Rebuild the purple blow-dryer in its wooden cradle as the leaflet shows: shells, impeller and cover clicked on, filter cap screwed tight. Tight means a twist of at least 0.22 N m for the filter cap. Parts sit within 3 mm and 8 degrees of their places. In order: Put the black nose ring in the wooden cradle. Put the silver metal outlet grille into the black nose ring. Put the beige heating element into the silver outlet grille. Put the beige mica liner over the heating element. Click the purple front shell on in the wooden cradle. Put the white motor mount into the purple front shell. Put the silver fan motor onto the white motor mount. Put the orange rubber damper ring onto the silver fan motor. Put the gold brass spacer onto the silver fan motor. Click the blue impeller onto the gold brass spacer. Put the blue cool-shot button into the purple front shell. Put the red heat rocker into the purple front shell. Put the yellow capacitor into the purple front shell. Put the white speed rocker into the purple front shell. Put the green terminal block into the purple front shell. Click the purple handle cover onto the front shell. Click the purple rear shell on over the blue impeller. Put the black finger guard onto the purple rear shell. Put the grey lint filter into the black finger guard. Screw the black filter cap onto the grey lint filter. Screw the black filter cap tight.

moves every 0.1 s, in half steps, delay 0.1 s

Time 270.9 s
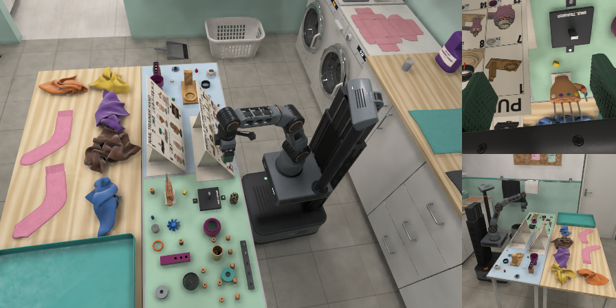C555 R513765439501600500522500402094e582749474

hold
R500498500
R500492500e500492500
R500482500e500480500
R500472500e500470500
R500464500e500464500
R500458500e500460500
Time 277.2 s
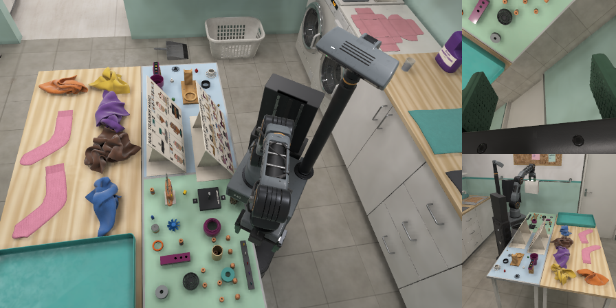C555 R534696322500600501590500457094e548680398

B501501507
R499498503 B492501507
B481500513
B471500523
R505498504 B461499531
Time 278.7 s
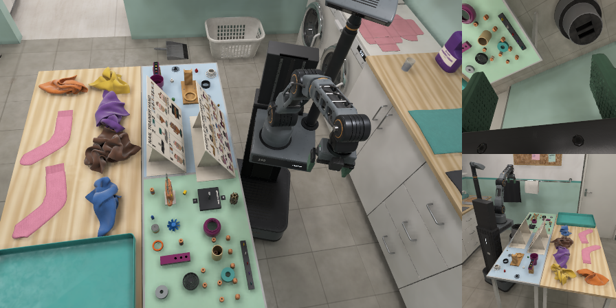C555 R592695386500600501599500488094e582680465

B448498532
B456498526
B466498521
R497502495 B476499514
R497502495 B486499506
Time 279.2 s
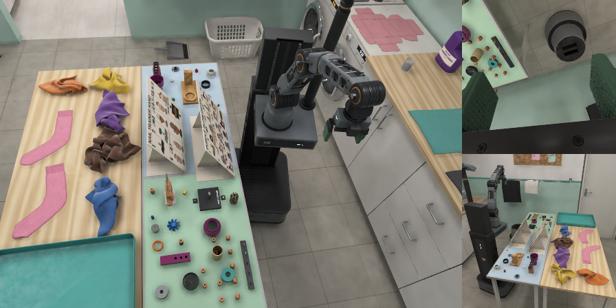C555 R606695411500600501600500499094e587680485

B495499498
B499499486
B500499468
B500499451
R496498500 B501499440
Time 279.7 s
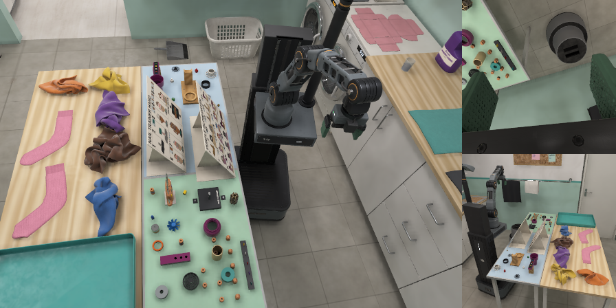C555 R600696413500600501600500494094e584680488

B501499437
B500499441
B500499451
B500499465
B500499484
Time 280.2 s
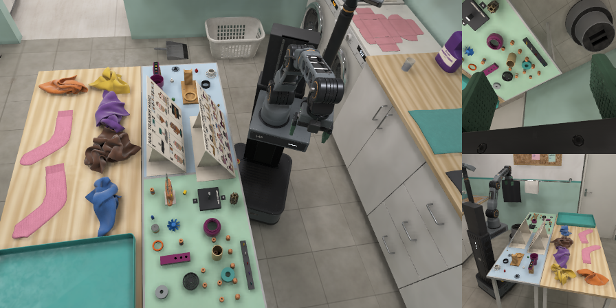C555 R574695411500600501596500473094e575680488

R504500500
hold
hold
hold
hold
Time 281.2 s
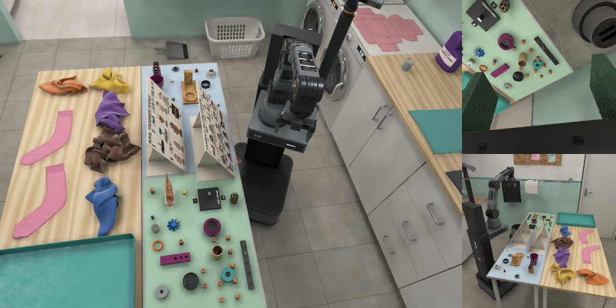C555 R561701416500600500596500472086e572677498

R393544564
R395544572
R400544576
R402546581
R404546585
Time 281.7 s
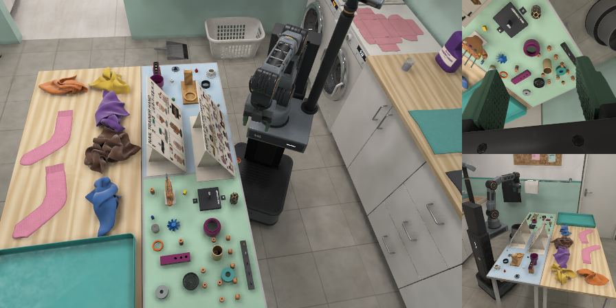C555 R533713435501600499596499472068e571675511

R409544589
R412544592
R417546597
R420546599
R425544604
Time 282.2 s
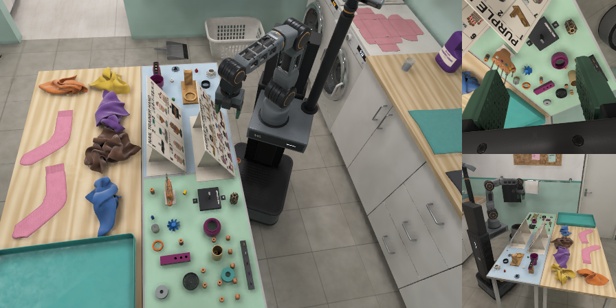C555 R509725459501600499596499472068e573674516

R430544605504500503500
R434546608
R438546611
R442546615
R448546617
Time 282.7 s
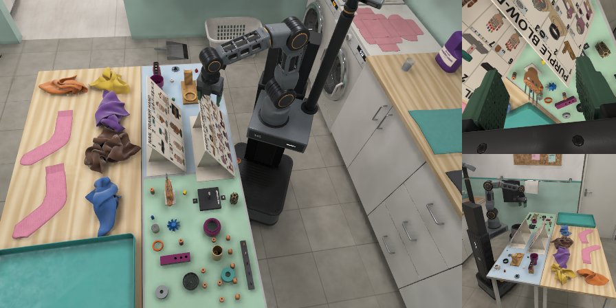C555 R493736485500600499596499472068e571674516

R453546619
R456546621
R461546626
R467544625
R472544625
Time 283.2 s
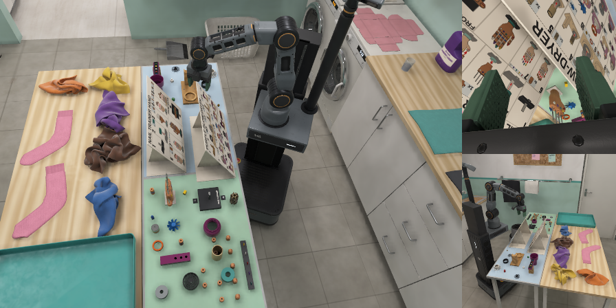C555 R481750520500600499596499472068e561676518

R477546626
R482548628
R486548626
R494560620
R500574614
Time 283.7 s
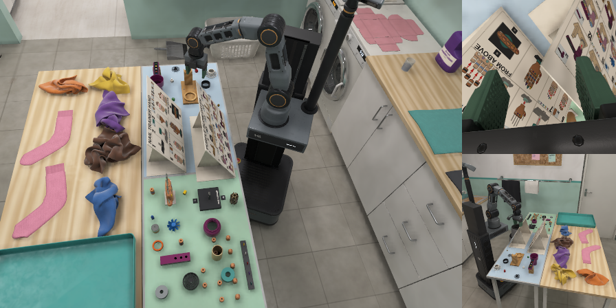C555 R476762553500600499596500472068e548680528

R505582610
R506584607
R510586607
R514586605503502501500
R520586604
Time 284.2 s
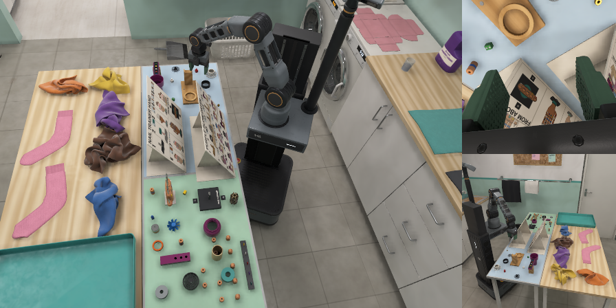C555 R478782579500600499596500471068e539687541

R523586603502500499500
R523596594
R520606579
R514612558
R511608539503500501500
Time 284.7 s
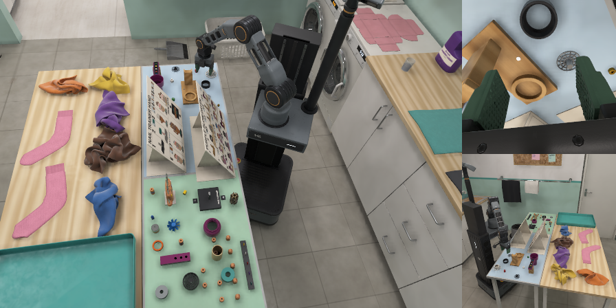C555 R484810605500600499596499471068e530707562

R507584523
R503558514
R499528507
hold
R500500500
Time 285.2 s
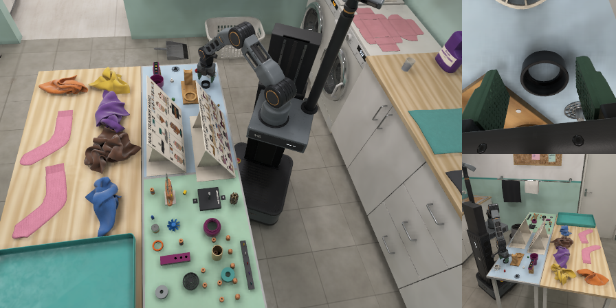C555 R485826610500600500596500471068e527715567

hold
R499502498
R498504487
R497508477
R497514477
R499518485
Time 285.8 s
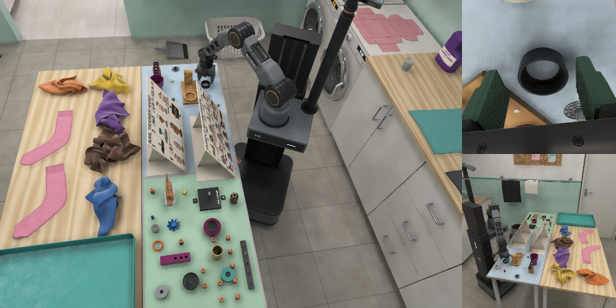C555 R485827607500600500596500471068e526715566

R501522493
R501522497
R500514500
hold
hold
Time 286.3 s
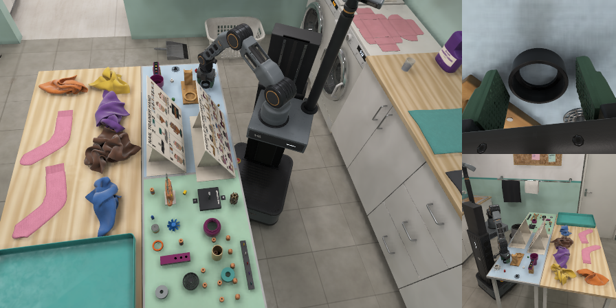C555 R485832605500600500596500471068e525717566

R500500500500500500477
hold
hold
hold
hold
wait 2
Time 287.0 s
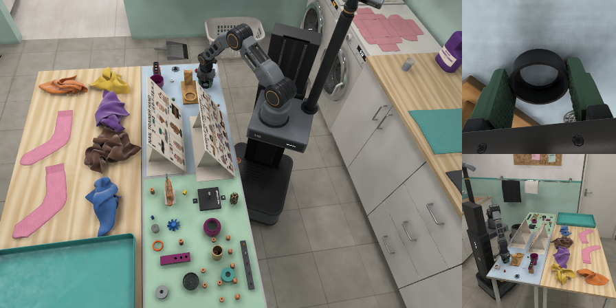C555 R485832605500600500596500471053e525717566

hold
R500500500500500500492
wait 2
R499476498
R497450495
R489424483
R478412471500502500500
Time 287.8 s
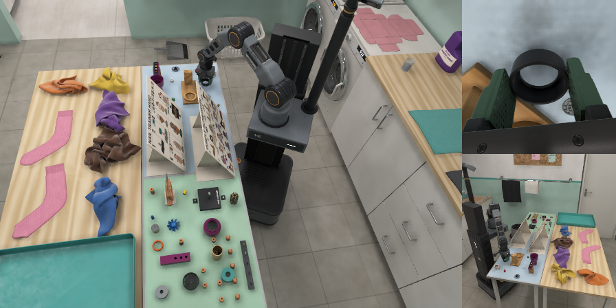C555 R484822604500600500596500471052e527711563

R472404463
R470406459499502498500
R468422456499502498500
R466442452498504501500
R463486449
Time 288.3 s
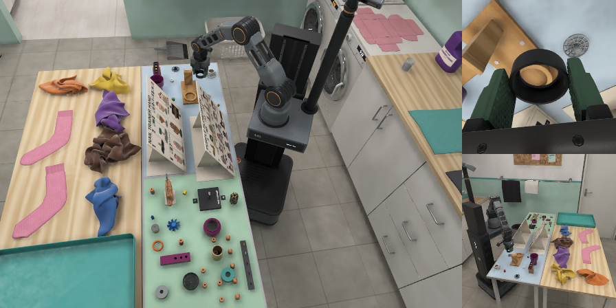C555 R476801593500600500595500468053e530699552

R462526448500502500500
R459558447500502500500
R460570449500504500500
R466574455
R472570463
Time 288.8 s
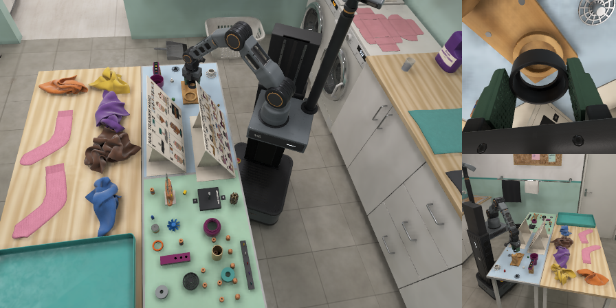C555 R466815579501600500594499466052e520707548

R485558479
R495544491
R499524498
hold
R500500500
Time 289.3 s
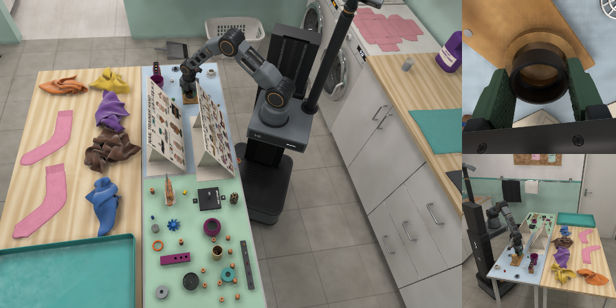C555 R464824576500600500594500466052e515713549

hold
hold
R502504499
R503506501
R503510501
R501512502
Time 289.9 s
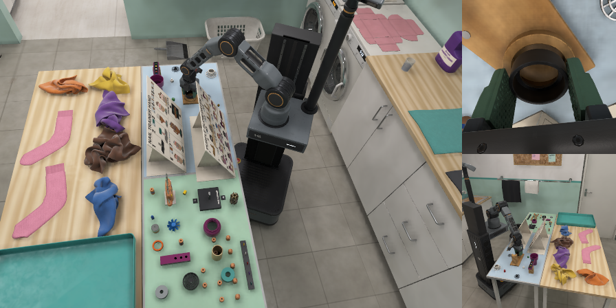C555 R464826576500600500594500466052e515713549

R500512500
R500510500
R500510500
R500510500
hold
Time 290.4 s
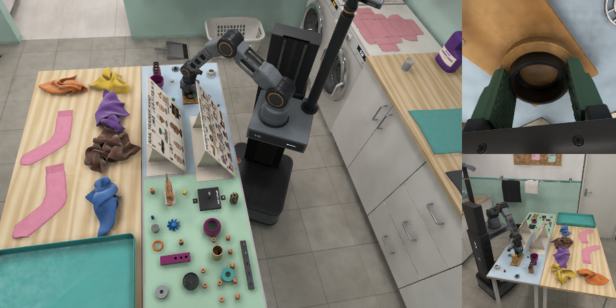C555 R464828577500600500594500466052e514715550

R500504500
hold
hold
R500500500
hold
hold
hold
R500500500500500500510
R500500500500500500507
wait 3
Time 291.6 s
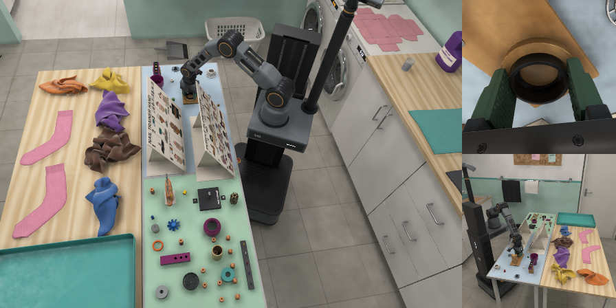C555 R464828577500600500594500466060e514715550

hold
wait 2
R502484499
R504468500
R514464502498502501500
R528474506498502501466
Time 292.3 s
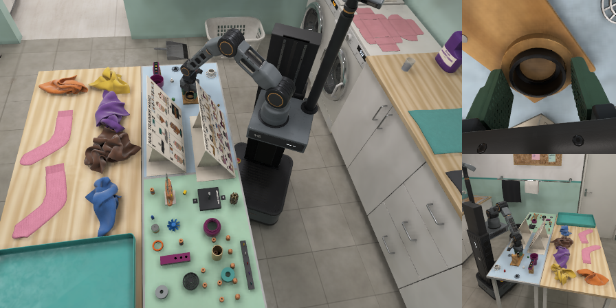C555 R465824577500600500594500466059e516711549

R551486512500502500500
R570496514500502500500
R581510517500504500500
R581522517
R563524513501502497500
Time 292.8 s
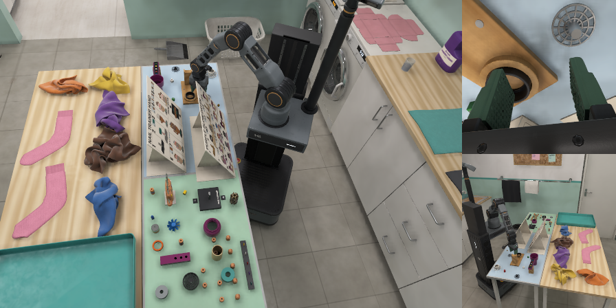C555 R481823580499600500593501463048e524705553

R540518509
R520510503500502500500
hold
R500500500
hold
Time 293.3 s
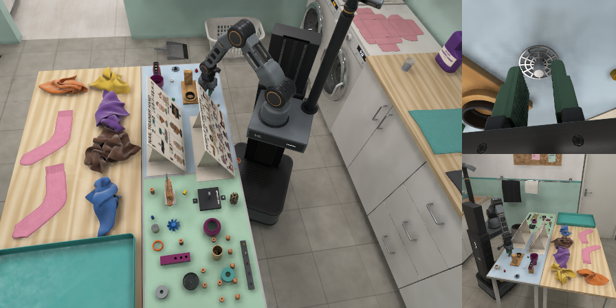C555 R489826582500600500593500462025e525705554

R500502500
R498510496
R497516495
R497520495
R499516498
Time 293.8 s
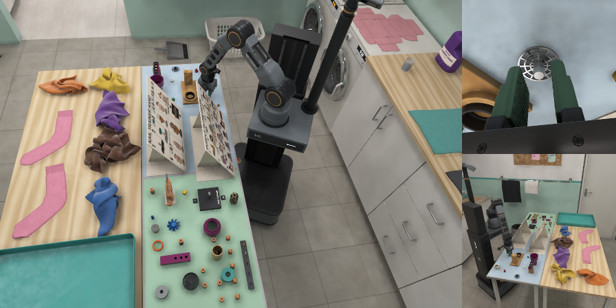C555 R489829581500600500593500462025e524707555

R500510500
hold
hold
R500500500500500500481
hold
hold
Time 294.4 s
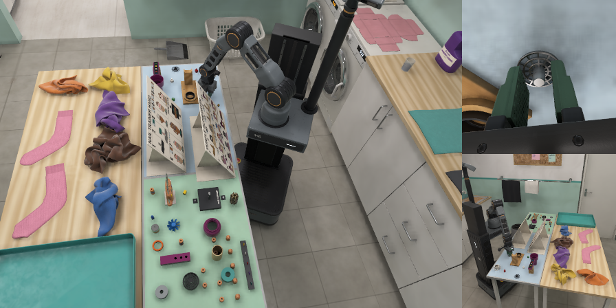C555 R488831581500600500593500462024e523708555

hold
hold
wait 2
R500498500500500500496
hold
hold
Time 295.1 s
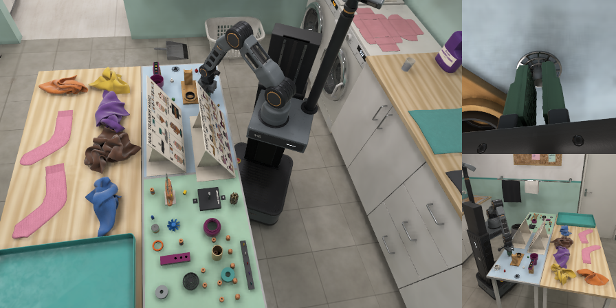C555 R488831581500600500593500462010e523707555

hold
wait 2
R497478499
R492456497
R475448495500498500500
R451454492
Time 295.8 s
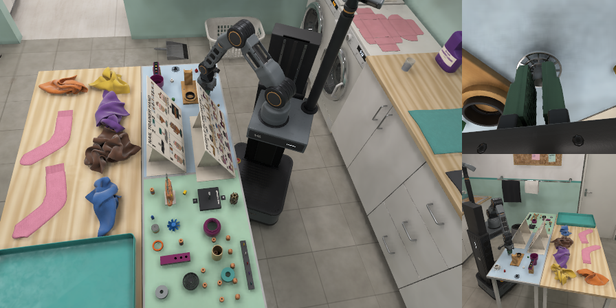C555 R486823580500600500593500463010e525703553

R422460488500496500500
R409466484500496500500
R418480484500496500500
R438494489
R466514495
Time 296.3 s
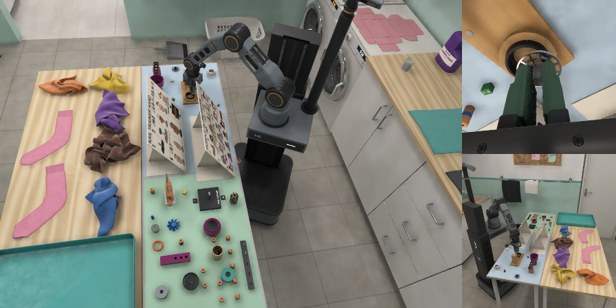C555 R466816577500600500594500465010e519707548

R487528497
R497522499
R500508500
hold
hold
R500502500
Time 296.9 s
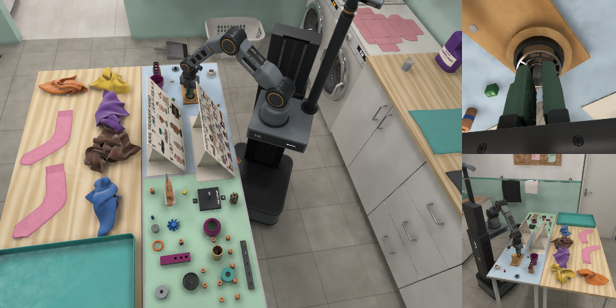C555 R464820577500600500594500465010e517710548

R500506500
R500508500
R500510500
R500512500
R500512500
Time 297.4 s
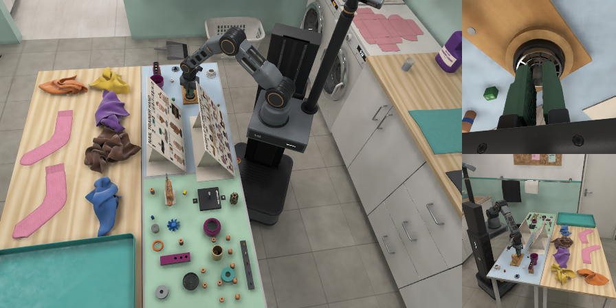C555 R464823577500600500594500465010e516711549

R500512500
R500510500
R500510500
R500510500
R500510500
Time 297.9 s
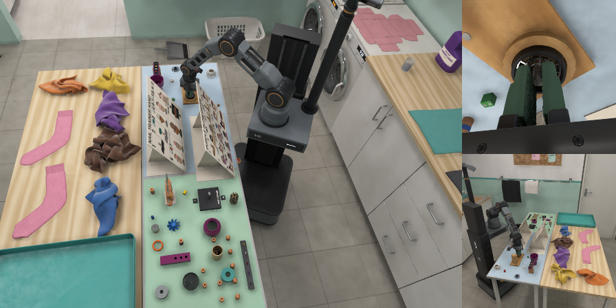C555 R464826577500600500594500465010e515713549

R500508500
R500506500
R500504500
R500500500
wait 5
R500500500500500500510
R500500500500500500507
hold
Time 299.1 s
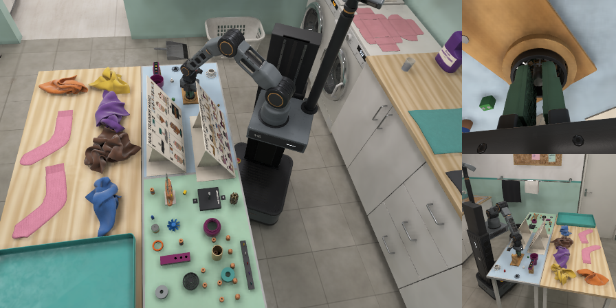C555 R464826577500600500594500465010e515714549

hold
hold
hold
hold
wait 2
R500476500
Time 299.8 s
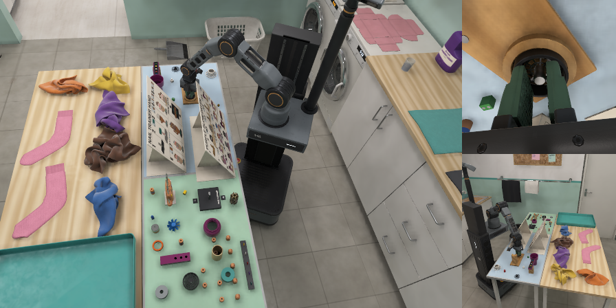C555 R464826577500600500594500465017e515714549

R502446495
R505414484
R510394470500500500534
R512380462
R514376457
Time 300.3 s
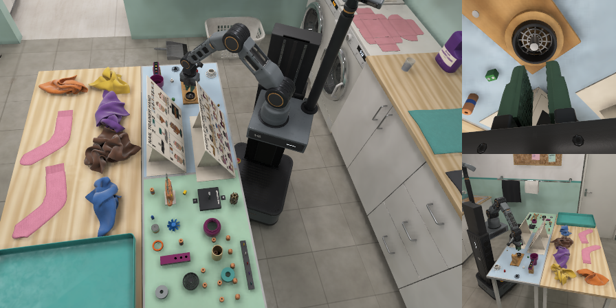C555 R466807573499600500594501465017e524698543

R516374456
R516378456
R514380457
R515384454
R517404446
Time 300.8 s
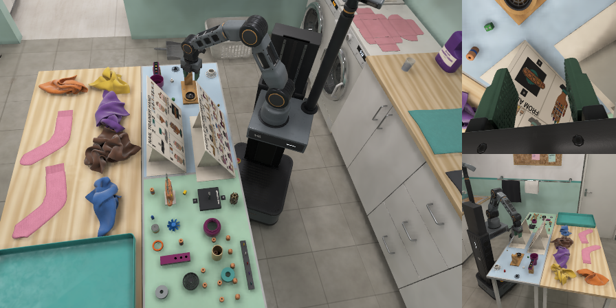C555 R469774561499600500594501465051e541684531

R521430435
R526460419
R531482403
R539496388
R544500379
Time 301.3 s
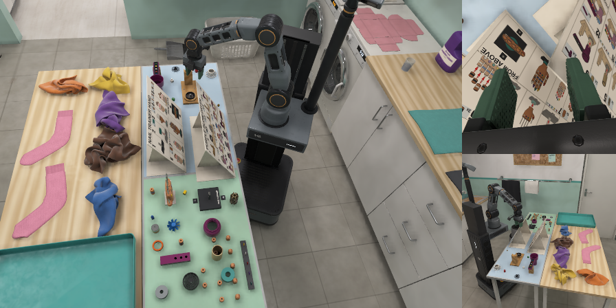C555 R476761540500600501594501465051e554677522

R546500375497502499500
R545500373
R546502375
R548502374
R550500373
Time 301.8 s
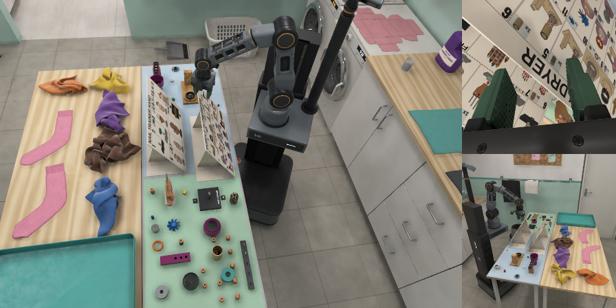C555 R489761508500600500593500464051e566675516

R550500373
R551500375497502499500
R552500377
R551500380
R549502385
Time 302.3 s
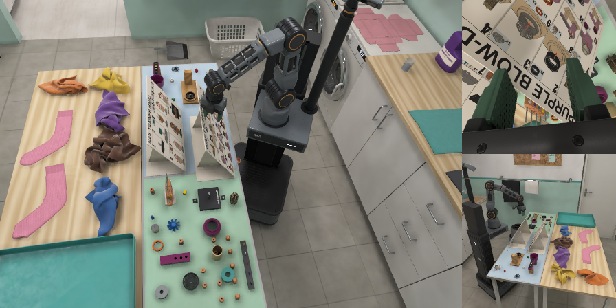C555 R502761475500600500593500464051e569675513

R542508402
R537516418
R536530416
R538544408
R538562416
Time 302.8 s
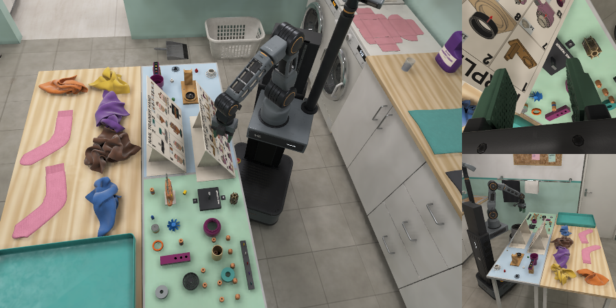C555 R513766451500600500593500464051e564676504

R533574429
R530590435497502499500
R531604433
R532610432
R532610432
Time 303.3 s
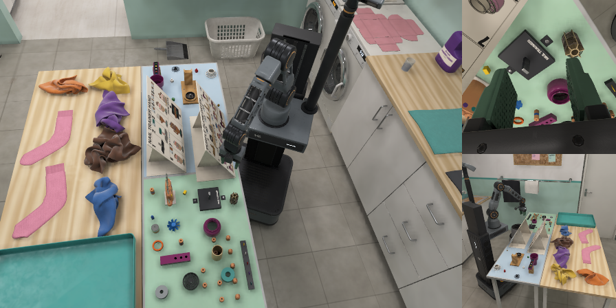C555 R522788432500600500593500463051e556684485

R530604435
R528594441
R522572455
R514550470
R506524486
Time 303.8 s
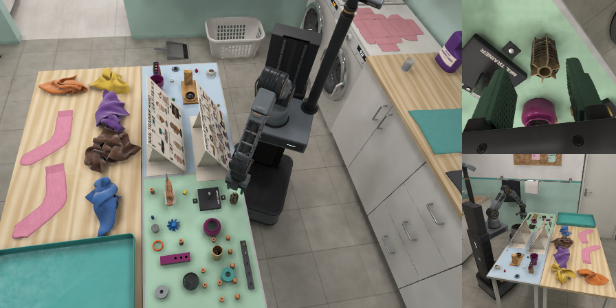C555 R530811418500600500593500463051e553697467

R502508495
hold
hold
R492510493
R486518489
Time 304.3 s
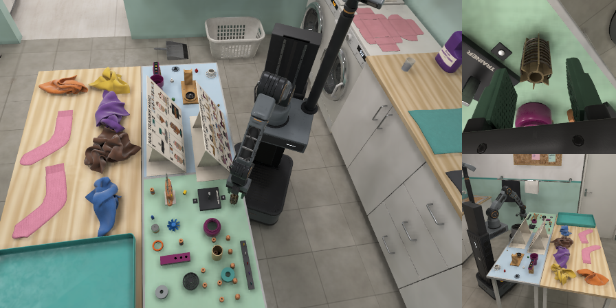C555 R530814417500600500593500463051e552699466

R488528490
R495536496
R500536500
R500530500
R500518500
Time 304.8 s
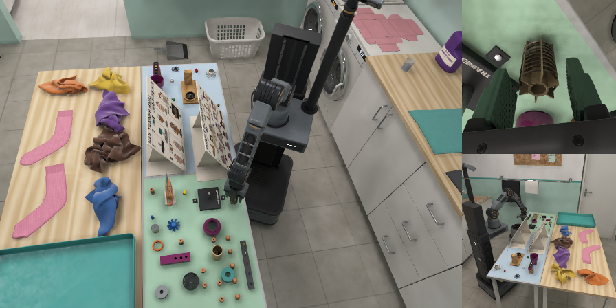C555 R528822415500600500593500463051e550704461

hold
hold
R500498500500500500477
hold
R500500500
hold
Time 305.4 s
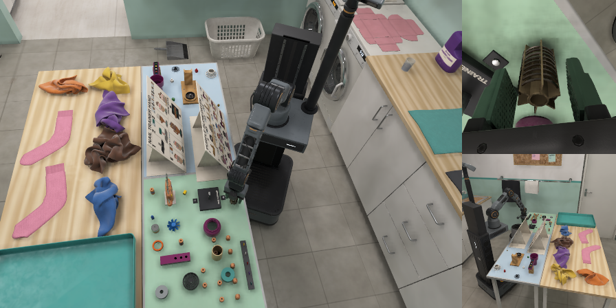C555 R528823415500600500593500463050e549705461

hold
hold
hold
hold
R500500500500500500492
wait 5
R499474503
R496444506
